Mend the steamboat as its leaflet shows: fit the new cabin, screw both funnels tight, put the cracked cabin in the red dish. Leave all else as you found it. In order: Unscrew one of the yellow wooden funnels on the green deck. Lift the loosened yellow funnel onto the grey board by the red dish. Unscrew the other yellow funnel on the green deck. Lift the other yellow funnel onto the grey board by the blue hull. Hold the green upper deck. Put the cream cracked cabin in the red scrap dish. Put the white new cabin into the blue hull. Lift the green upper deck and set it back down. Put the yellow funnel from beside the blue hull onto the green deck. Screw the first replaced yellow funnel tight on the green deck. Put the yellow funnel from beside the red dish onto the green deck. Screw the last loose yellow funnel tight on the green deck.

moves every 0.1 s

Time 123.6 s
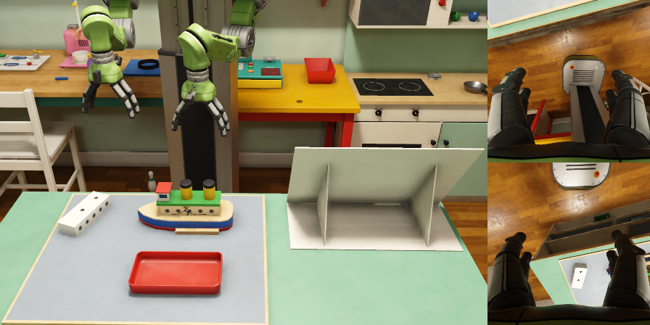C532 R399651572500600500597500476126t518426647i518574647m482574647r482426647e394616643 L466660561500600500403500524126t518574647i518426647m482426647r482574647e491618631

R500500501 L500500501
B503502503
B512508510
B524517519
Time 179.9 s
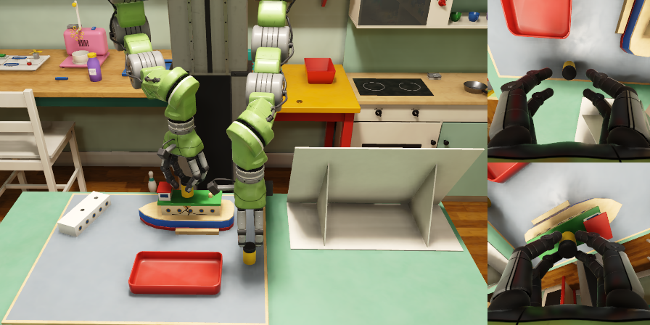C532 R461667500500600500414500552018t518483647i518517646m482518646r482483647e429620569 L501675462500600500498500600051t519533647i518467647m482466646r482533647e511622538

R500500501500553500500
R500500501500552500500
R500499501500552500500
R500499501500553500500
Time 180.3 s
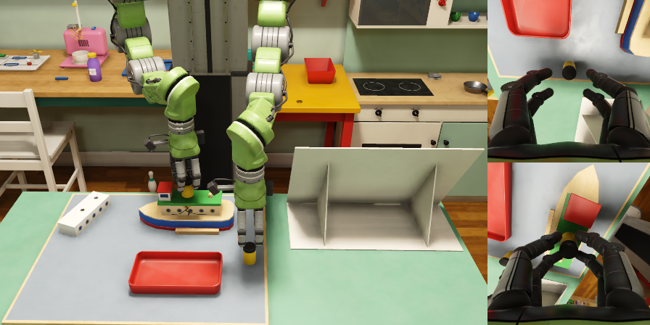C532 R461667500500600500475500597018t518483647i518517646m482518646r482483647e430624568 L501675462500600500498500600051t519533647i518467647m482466646r482533647e511622538

R500499501500553500500
R500500501500552500500
R500500501500552500500
R500500501500552500500e501504497
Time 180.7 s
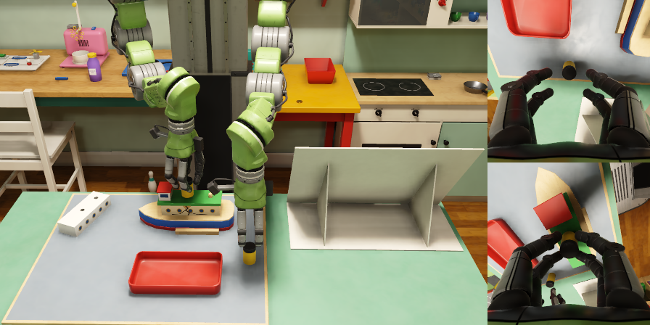C532 R461667500500600500549500587018t518483647i518517646m482518646r482483647e430628567 L501675462500600500498500600051t519533647i518467647m482466646r482533647e511622538

R500499501500553500500e501500498
R500500502500553500500e500499499
R500500502500552500500
R500500501500552500500e500501498
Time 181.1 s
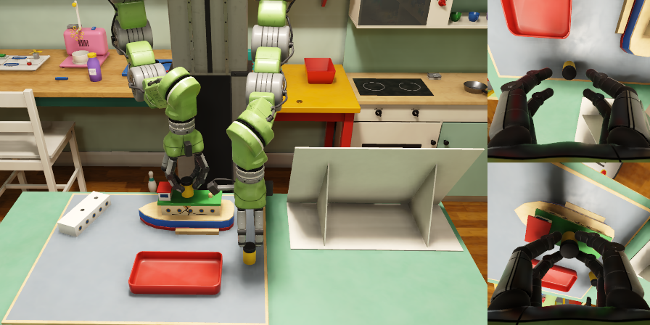C532 R461667500500600500596500528018t518483647i518517646m482518646r482483647e430628567 L501675462500600500498500600051t519533647i518467647m482466646r482533647e511622538

R500499500500553500500e500499498
R500500501500553499500e500499498
R500500501500553499500e500501499
R500499501500553500500e500500499
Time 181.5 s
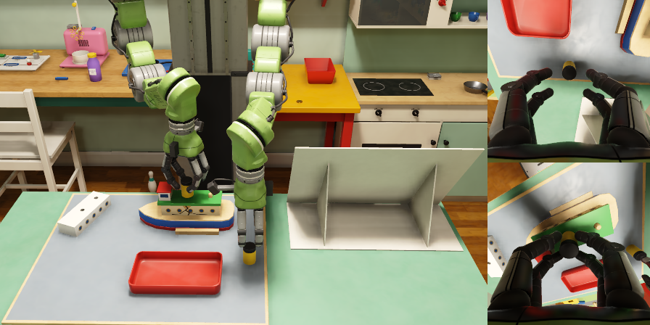C532 R462668500500600500588500453018t518483647i518517646m482518646r482483647e430628567 L501675462500600500498500600051t519533647i518467647m482466646r482533647e511622538

R500499501500552500500e500500498
R500500501499552500500e500501499
R500500501499553500500e500501499
R500499501500549500500
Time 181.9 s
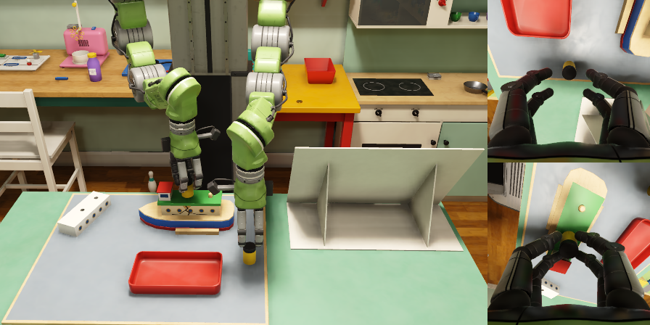C532 R462668500500600500531500405018t518483647i518517646m482518646r482483647e431628567 L501675462500600500498500600051t519533647i518467647m482466646r482533647e511622538

R499499501500531500500
hold
R500500502500502500500
hold
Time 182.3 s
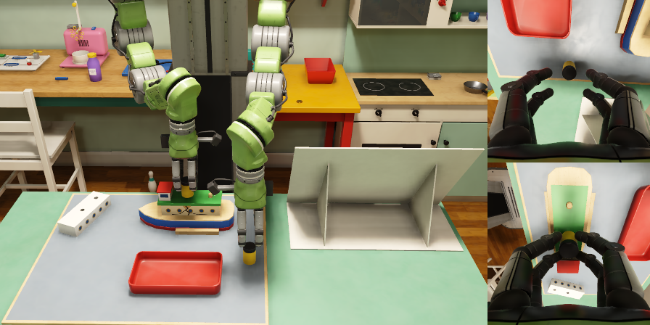C532 R462668500500600500503500400018t518483647i518517646m482518646r482483647e431629567 L501675462500600500498500600051t519533647i518467647m482466646r482533647e511622538

hold
Rt500503500i500498500m500498500r500503500
Rt500505500i500496500m500495500r500505500
R499499501500499500500t500505500i500496500r500505500
Rt500505500i500495500m500495500r500505500
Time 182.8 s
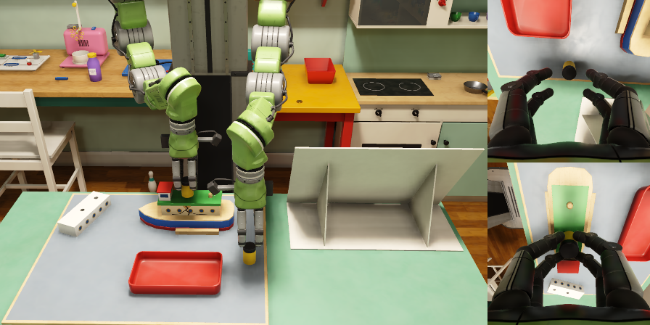C532 R462668500500600500504500400010t518488647i518514646m482514647r482487647e431629567 L501675462500600500498500600051t519533647i518467647m482466646r482533647e511622538

R500500501500499500500t500505500i500495500m500495500r500505500
R500500501500499500500t500500499i500501500m500495500r500505500
R500499501500498500500t500499500i500501500m500495500r500506500
R499499501500496500500m500494500r500507500
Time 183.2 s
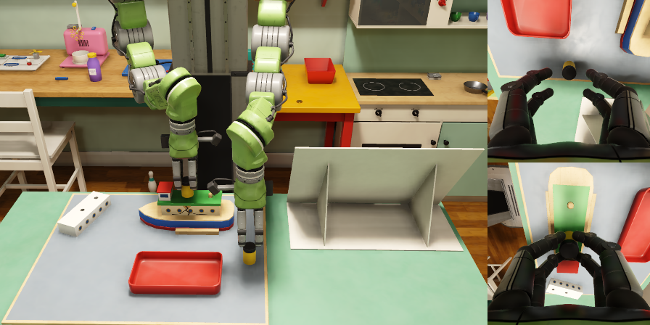C532 R462668500500600500507500400009t519488647i518514647m482511648r482491648e431629567 L501675462500600500498500600051t519533647i518467647m482466646r482533647e511622538

R500500501500487500500m500493499r500506499e499495501 Le500500499
R500500501500477500500t500504498i500494498m500494497r500506496
R500499501500463499500t500508496i500488495m500491495r500510494
R500499501500452499500t500510495i500484493m500489494r500513493
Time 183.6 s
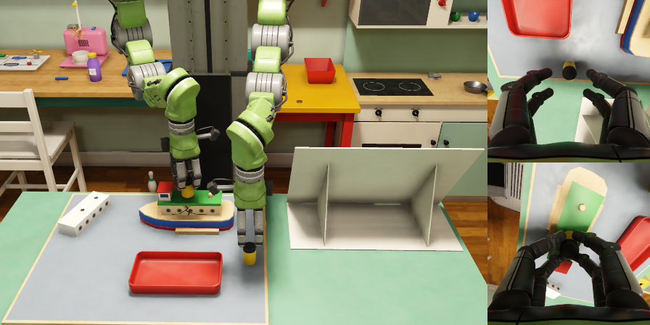C532 R461668500500600500546500411007t519490646i518513646m482507646r482494646e430627568 L501675462500600500498500600051t519533647i518467647m482466646r482533647e511622538

R501498501499447500500t500508497i500487495m500491495r500510495
R500498501499446500500i500486494m500489495r500511495
R500498501500446500500
R500498501500446501500i500488495
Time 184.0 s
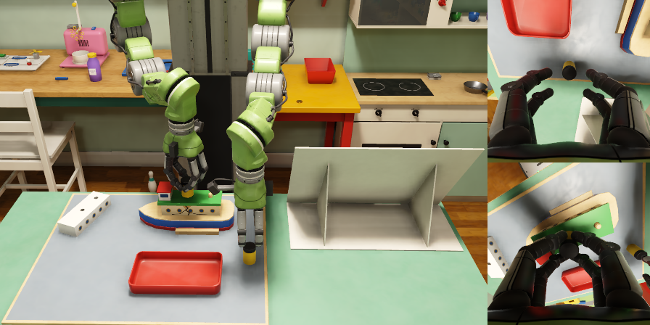C532 R462668500500600500595500470004t519491646i518511646m482507646r482494646e430624568 L501675462500600500498500600051t519533647i518467647m482466646r482533647e511622538

R500498502500446501500
R500498502500446500500
R499498502500446500500
R499498501500446500500i500487494m500490495
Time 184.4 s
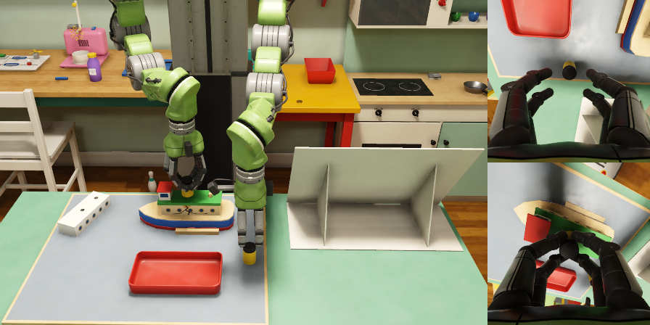C532 R462668500500600500588500547004t519491646i518511646m482507646r482494646e430620569 L501675462500600500498500600051t519533647i518467647m482466646r482533647e511622538

R499498501500445500500
R499498501500446500500
R498498501500446500500
R498498501499446500500
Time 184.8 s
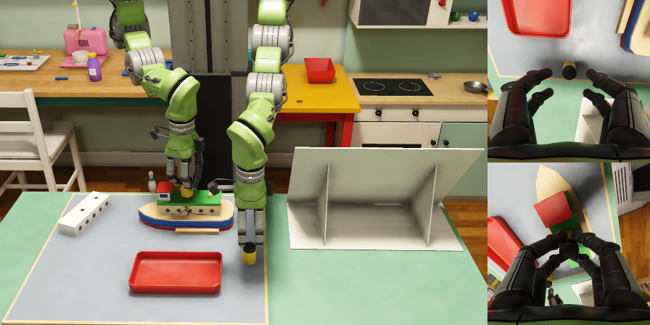C532 R462668500500600500528500596004t520491646i518511646m482507646r482494646e429617569 L501675462500600500498500600051t519533647i518467647m482466646r482533647e511622538

R499498502499445500500
R499498501500445500500e500497499
R499498501500446500500
R499498501500446500500e500499499
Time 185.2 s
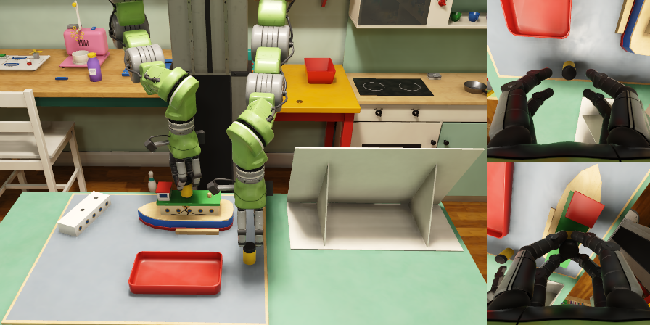C532 R461668500500600500451500587004t520491646i518511646m482506646r482494646e429615570 L501675462500600500498500600051t519533647i518467647m482466646r482533647e511623538

R499498501500446500500
R499498500500445500500e500501498 Le500496498
R499498500499445500500e501504498
R500498501499446500500
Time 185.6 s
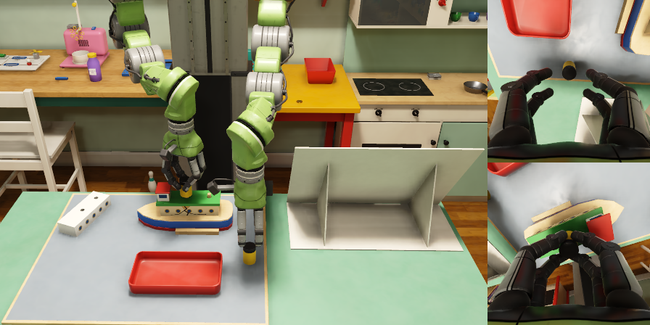C532 R461667500500600499403500526004t520491646i518511646m482506646r482494646e429615570 L501675462500600500498500600051t519533647i518467647m482466646r482533647e511622538

R500498501500446500500t498507497i501487495m501490496r501511495e500498499
R500499501500446500500
R500499501500446500500e500500499
R500499501500449500500 Le500498498
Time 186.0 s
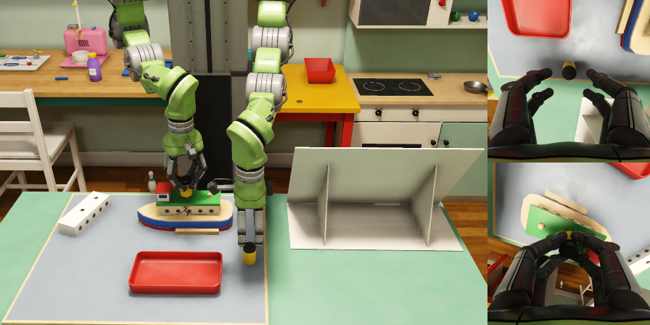C532 R461667500500600500413500450004t519491646i518511646m482507646r482494646e429614570 L501675462500600500498500600051t519533647i518467647m482466646r482533647e511623538

R500498501500467500500e501498498
R500496501i501488494m501490495r501511495
R499497502t499506497i501490495m501492496r501509496
R500494501500500500500t499504498i501492496m501494497r501507497
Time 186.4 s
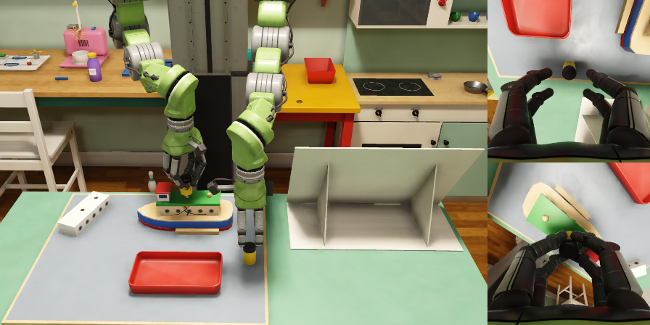C532 R461666500500600500425500434004t519491646i518511646m482507646r482494646e429614570 L501675462500600500498500600051t519533647i518467647m482466646r482533647e511622538

Ri501492497m501494497r501507497
Ri501491497m501494497r501506497
Rt499505498i501491497m501494498r501506498
Ri501491497m501494498r501506498
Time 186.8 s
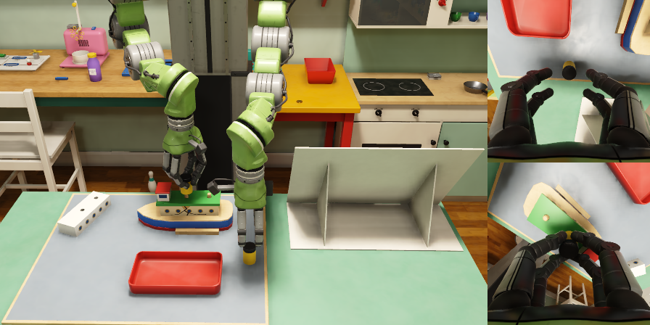C532 R461665500500600500425500434004t519491646i518511646m482507646r482494646e429613570 L501675462500600500498500600051t519533647i518467647m482466646r482533647e511622538

R499498501i501491497m501494498r501506498 L499498501500501500500t500503500i500497500m500497500r500503500
R499492501i501491496m501494497r501507497e501501498 L497492503500505500500t500508500i500491500m500492500r500509500
R498485500500501500500i501491496m501494497r501507497e501501496 L495486506500511500500t500510500i500490500m500490500r500510500
R491480495500504500500i501491496m501494497r501507497 L491486511500521500500
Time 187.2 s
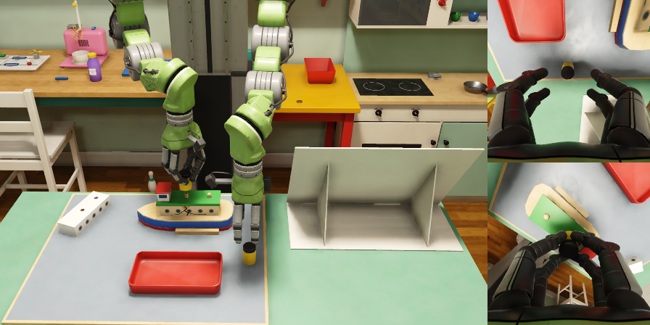C532 R461661500500600500424500435004t519490646i518511646m482507646r482494646e429613569 L500671463500600500509500600067t519542647i518459647m482459646r482541647e510621539

R482479489500508500500i501491496m501494497r501507497 L487488514500532500500m500496500
R470483481500514500500i501491496m501494497r501506497 L483491518500542500500
R461488474500518500500i501491496m501494497r501506497 L480492520500548500500
R457497471500519500500i501491496m501494497r501506497 L479495521500551500500
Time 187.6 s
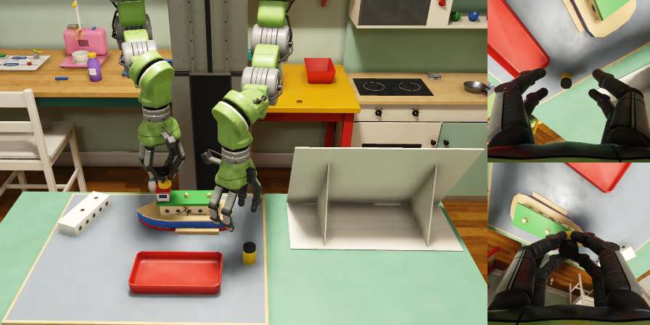C532 R447655490501600500412501452004t519490646i518511646m482507646r482494646e427610564 L492668471500600499566501575071t519544647i518457647m482457646r482543647e508621544

R459504472500519501500t499506497i501491496m501494497r501507497 L478496521501552500500
R464515476500518501500t499507497i501489495m501492497r501508497 L478497521501552500500
R470525481499517501500i501488494m501491496r501510496 L479498521500552500500
R478536486499518501500t499508497i501487494m502490496r502510496 L479499522500553500500
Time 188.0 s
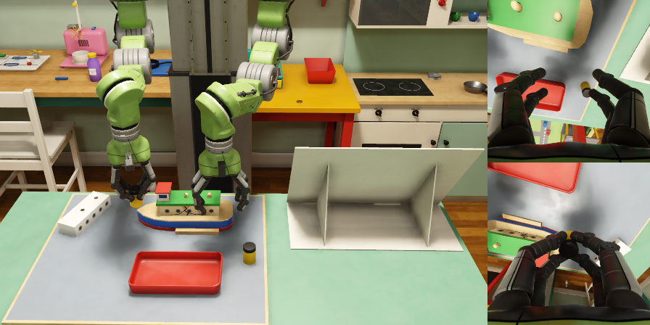C532 R433663480500600501403500477004t519491646i518510645m482507646r482494646e424612556 L483667479499600499600501508071t519544647i518457647m482457646r482543647e506620551

R485543490499518500500i501488495m502490496r502510496 L479499522500553500500
R491545494499515500500i502488495m502490496r502510496 L479499522500552500500
R496541498498512500500i502488495m502490496r502510496 L479500521500552500500
R499531500i502487494m502490495r502510495 L478500522501552499500
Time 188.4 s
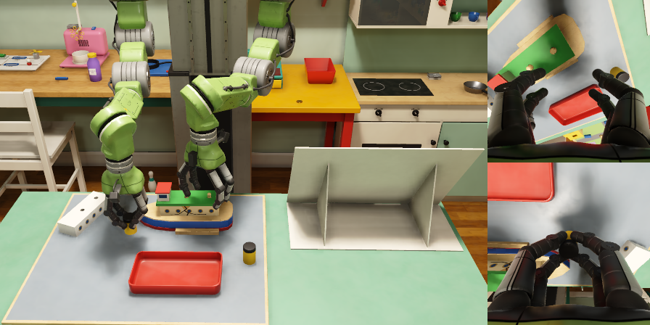C532 R429681478500600501400500498003t519491646i518510646m482507646r482494646e422620554 L474667488500600499577500436071t519544647i518457647m482457646r482543647e504619558

R501521501i502487494m502490495r502510495 L479500522501552499500
R501510501499500500500i502487494m502490495r502510495 L480500521500550500500
Rt499506497i502489496m502493497r502508497 L481501520500546501500
Rt499505498i502491497m502495498r502506498 L481502519500536501500
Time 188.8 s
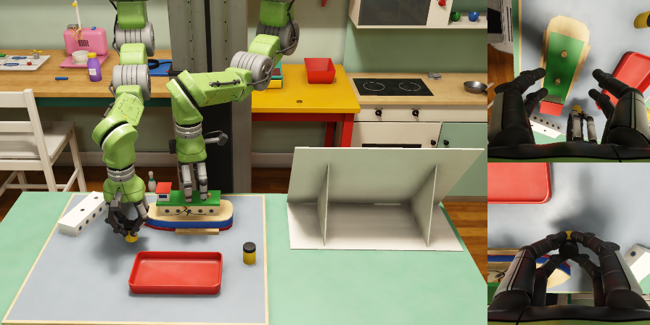C532 R429685478500600500400500498004t519491646i518511646m482507646r482494646e422623555 L465667496500600500518500402071t519544647i518457647m482457646r482543647e502618563

R501500501i502491497m502495498r502506498 L483504518500526500500
Ri502491496m502494498r502506498 L488507513500514500500
Ri502491496m502494498r502506498 L494509506
R500499501i502491495m502494497r502506497 L499507502
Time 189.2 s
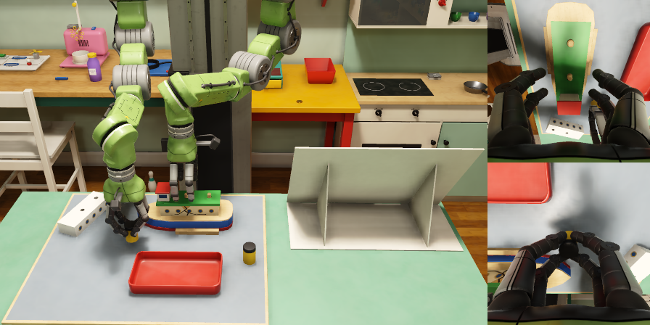C532 R429685478501600500400501498004t519491646i518511646m482507646r482494647e422623555 L461671500500600500500500400071t519544647i518457647m482457646r482543647e501619565

Ri502491496m502494497r502506497
Ri502491496m502494497r502506497
Ri502491496m502494497r502506497
Ri502491496m502495497r502506497 L500500501
R501503501i502491496m502495497r502506497 L501504501
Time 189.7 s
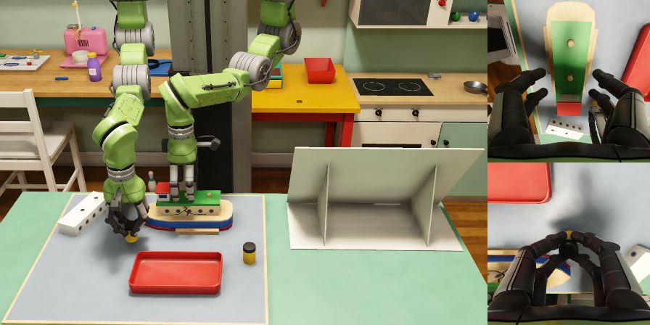C532 R429685478500600500400500498004t519491646i518511646m482507646r482494646e422623555 L461671500500600500500500400071t519544647i518457647m482457646r482543647e501619565

R501507501500500501500i502491496m502495498r502506498 L501508500
R500509501i502491496m502494498r502506498 L501511500
R500507501i502491496m502494498r502506498 L501513500500499500500
R500504501i502491496m502494498r502506498 L500513501
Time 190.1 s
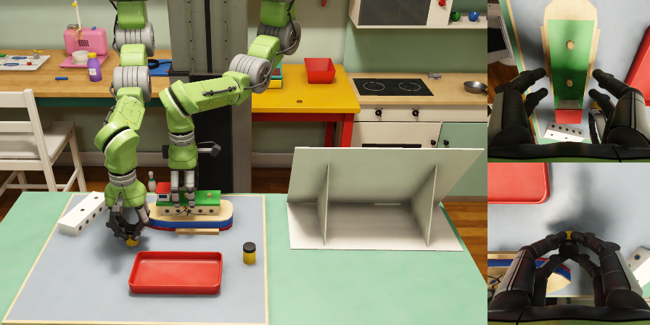C532 R429688478500600500400500498004t519491646i518511646m482507646r482494646e422624555 L461676500500600500501500400071t519544647i518457647m482457646r482543647e502621565

Ri502491497m502494498r502506498 L500510501
Ri502491496m502494497r502506497 L500505501500500500500
Ri502491496m502494497r502506497
Ri502490496m502494498r502506498 L501499501
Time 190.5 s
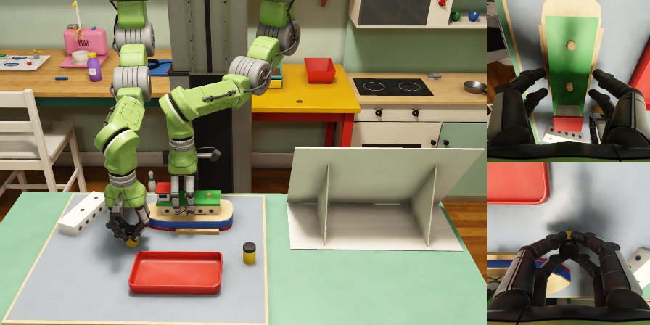C532 R429689478500600500400500498004t519491646i518511646m482507646r482494646e422624555 L461679500500600500501500400071t519544647i518457647m482457646r482543647e501622565

Ri502491496m502494498r502506498 L501499501
Rt499504498i501493497m501496498r501504498 Lt500497500i500503500m500503500r500497500
Rt500501499i500498499m500498499r500501499 Lt500495500i500505500m500505500r500495500
Rt500499500i500501500m500501500r500499500 Lm500505500
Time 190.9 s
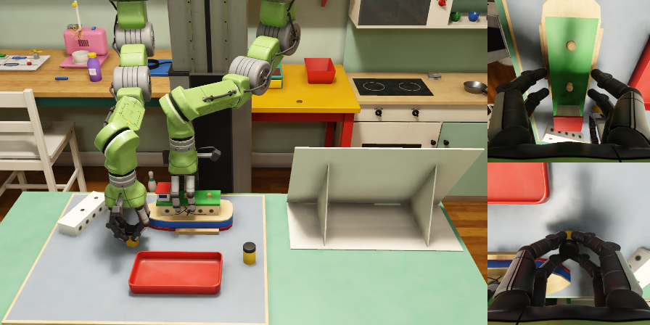C532 R429689478500600500400500498005t519490646i518512646m482507646r482494646e422624555 L461678500500600500501500400065t519540647i518460647m482460646r482540647e502622565

Rt500499500i500501500r500499500 Lt500495500i500505500m500505500r500495500
Rt500498500i500502500m500502500r500498500 Lt500495500i500505500m500505500r500495500
Rt500497500i500502500m500503500r500497500 Lt500495500i500505500m500505500r500495500
Rt499494500i500505500m500509500r500492500 Lt500495500i500505500m500505500r500495500
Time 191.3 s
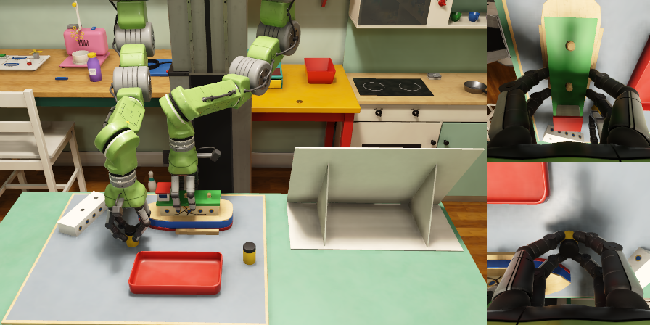C532 R429689478500600500400500498012t519487646i518515646m482510646r482491646e422624555 L461679500500600500501500400056t519536647i518464647m482464647r482536647e502622565

Rt499487500i500512500m500516500r500482500 Lt500498500i500503500m500503500
Rt499482500i500518500m500520500r500477499 Lt500493498i500511498m500511498r500489498
Rt500482500i500519500m500519500r500480500 Lt500487497i500519496m500519496r500481496
Rt500484500i500518500m500517500r500482500 Lt500485497i500522495m500522495r500479495
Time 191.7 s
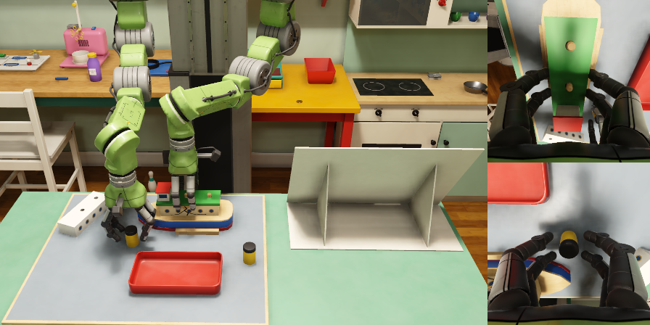C532 R429689478500600500400500498050t518467646i518533646m482531646r482469646e422624555 L461679500500600500501500400053t519535646i518466646m482465646r482534647e502622565

Rt500489500i500512500m500513500 Li500521495m500521495
Ri500506500m500508500r500493500
Ri500501500
L500498501
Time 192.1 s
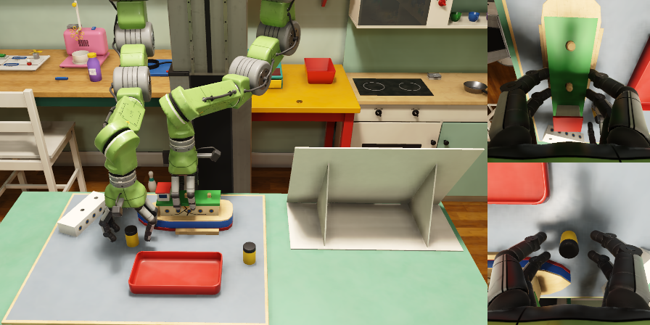C532 R429689478500600500400500498066t518459646i518541646m482541646r482460646e422624555 L461679500500600500501500400053t519534646i518466646m482466646r482534647e502622565

L500492501
R500497501 L501484501
R500492501 L501476501
R500486501 L502470502
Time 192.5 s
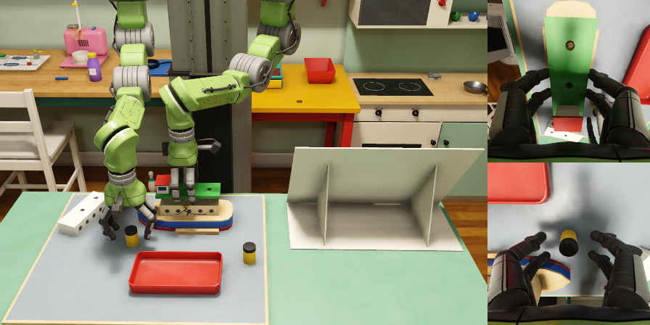C532 R429687478500600500400500498066t518459646i518541646m482541646r482460646e422624555 L461671500500600500501500400053t519534646i518466646m482466646r482534647e502620565

R501478501500501500500 L508464504
R501473502500503500500 L516462508
R504470503500511500500 L527466512
R508470506500521500500 L537473517
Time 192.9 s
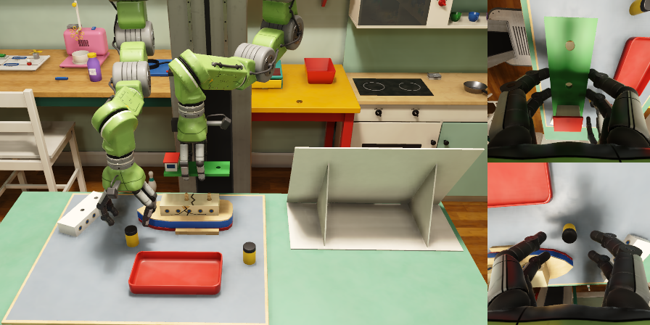C532 R430676478500600500400500509066t518459646i518541646m482541646r482460646e422621555 L469657504499600500501500400053t519534646i518466646m482466646r482534647e505614569

R516472510500530500500 L548483521e521500525
R523475515500537500500 L555490524
R531482521501542500500 L557496525
R536487524501545500500 L556499524
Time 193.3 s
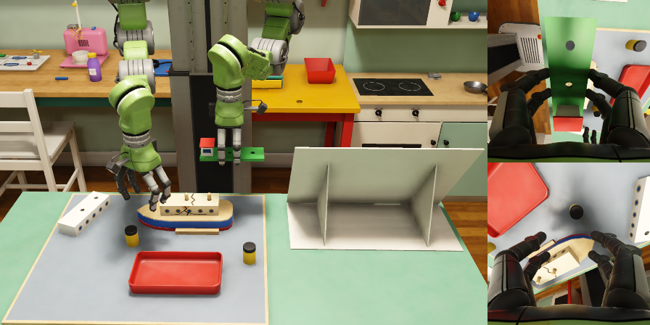C532 R440666485500600499420500560066t518459646i518541646m482541646r482460646e425621559 L491653513499600499501499400053t519534646i518466646m482466646r482534647e514614582

R538495525501546500500 L550503522
R538500525500546500500 L541503519
R535504524500543500500 L529504514
R532505521500538499500 L519505509
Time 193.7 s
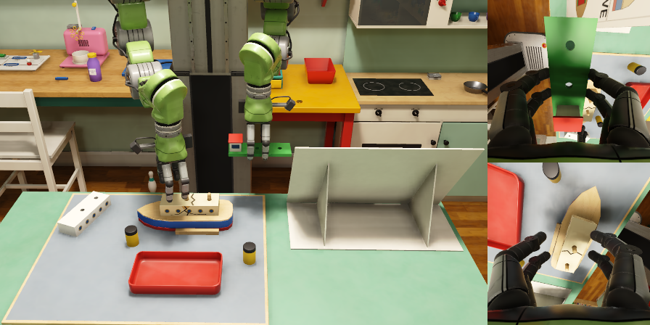C532 R456667495499600499473501596066t518459646i518541646m482541646r482460646e429625564 L507654520499600500501500400053t519534646i518466646m482466646r482534647e518615592

R526509517501530499500 L510504505
R520513514501521499500
R511515509500512499500
R504514504
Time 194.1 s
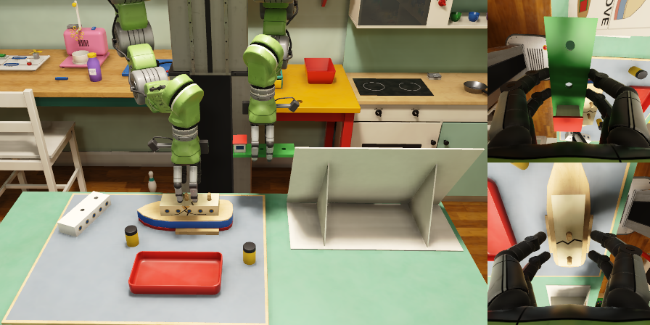C532 R463672500500600500500500600066t518459646i518541646m482541646r482460646e431630567 L509655521500600500501500400053t519534646i518466646m482466646r482534647e518615594

R501509501
hold
hold
hold
R499503501
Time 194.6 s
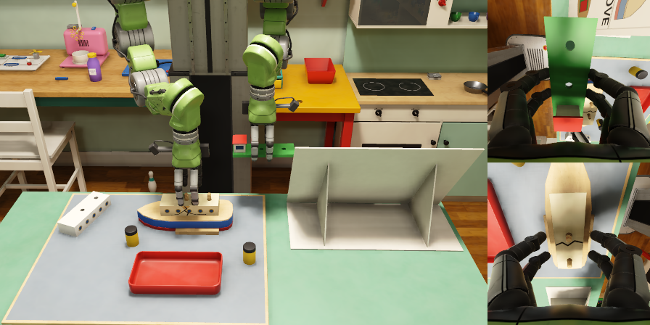C532 R463674500500600500499500600066t518459646i518541646m482541646r482460646e431632567 L509655521500600500501500400053t519534646i518466646m482466646r482534647e518615594

R499508501
R499512501
R499514501
R499512501501500500500
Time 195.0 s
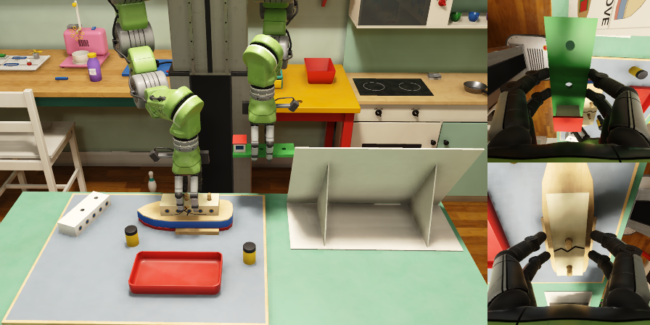C532 R463679500500600500499500600066t518459646i518541646m482541646r482460646e431634568 L509655521500600500501500400053t519534646i518466646m482466646r482534647e518615594

R500509501
R500505501
R499501501499500500500
hold
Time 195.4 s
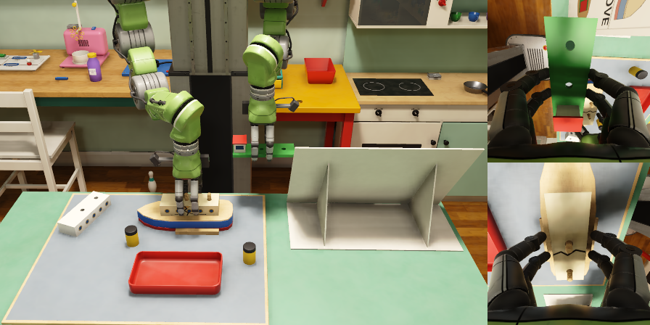C532 R463681500500600500499500600066t518459646i518541646m482541646r482460646e431634568 L509655521500600500501500400053t519534646i518466646m482466646r482534647e518615594

hold
R500500501t500503500i500497500m500497500r500503500
Rt500505500i500495500m500495500r500505500
Ri500495500
R500499501t500505500i500495500m500495500r500505500
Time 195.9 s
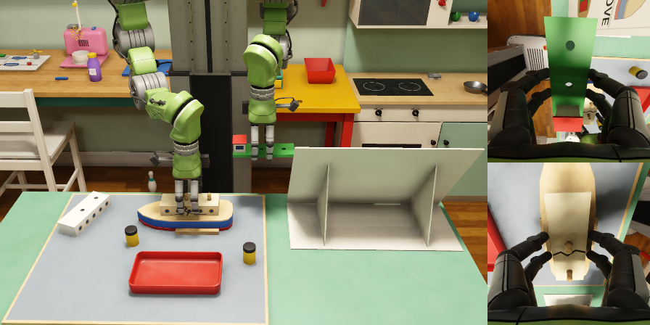C532 R463681500500600500499500600058t518463646i518537646m482537646r482463646e430635568 L509655521500600500501500400053t519534646i518466646m482466646r482534647e518615594

Rt500504500i500495500m500495500r500505500
Rt500504500i500495500m500495500r500505500
Rt500504500i500495500m500495500r500505500
Rt500502500i500497500m500497500r500504500
Rt500507499i500489498m500489498r500512498
Rt500513497i500481495m500481495r500519495
R499498501t500514497i500479495m500479495r500521495
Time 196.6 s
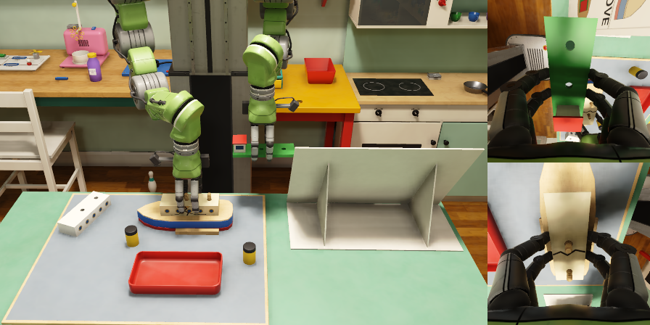C532 R463681500500600500499500600049t518467646i518533646m482533646r482468646e430634568 L509655521500600500501500400053t519534646i518466646m482466646r482534647e518615594

R500491501
R500483501i500480495
R500475501
R499470501
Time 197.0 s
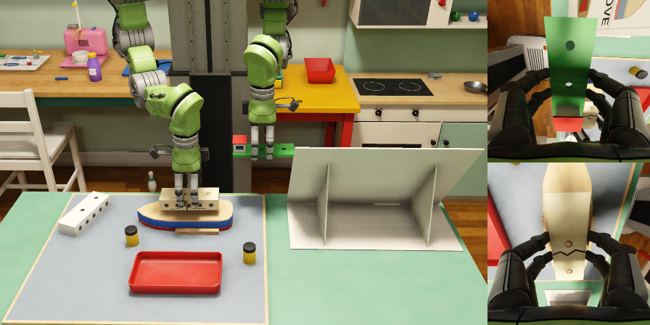C532 R463675500500600500499500600049t518468646i518532646m482532646r482468646e431632567 L509655521500600500501500400053t519534646i518466646m482466646r482534647e518615594

R500467500e502478496 Le500512496
R500467498
R499467493
R498468485 L500500501
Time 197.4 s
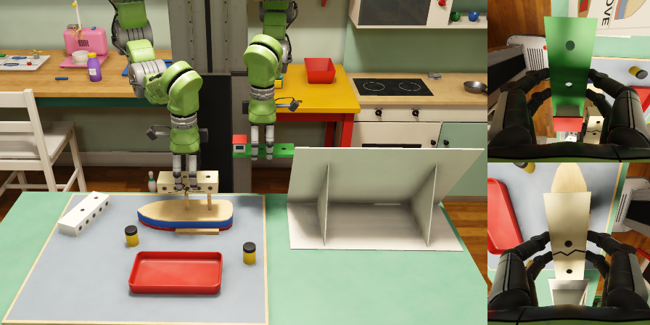C532 R463662499500600500499500600049t518468646i518532646m482532646r482468646e432623565 L509655521500600500501500400053t519534646i518466646m482466646r482534647e518618593

R496477473
R495488461
R494496449
R493498441499500500500
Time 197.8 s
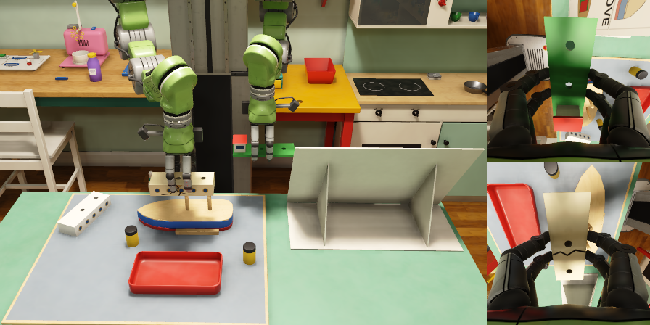C532 R461656483500600501499499600049t518468646i518532646m482532646r482468646e435616551 L509655521500600500501500400053t519534646i518466646m482466646r482534647e518618593

R492499439498501500500
R492499442
R493500451
R495504462
